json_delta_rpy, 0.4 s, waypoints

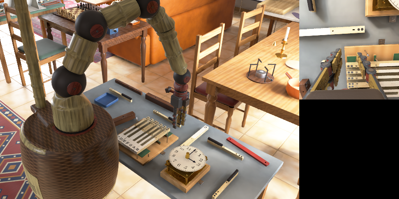R 559 -84 122, 0 0 -100, -99 -14 0, 37. Base. Camera -385 -969 1095, 54 64 -54, 77 -64 2

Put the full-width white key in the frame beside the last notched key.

{"arm": {"position": {"x": 33.0, "y": -11.0, "z": -3.4}, "rotation": {"roll": 0.0, "pitch": 0.4, "yaw": -33.6}}, "base": {"forward": 0.1, "left": 0.0, "turn_left": 0.0}}
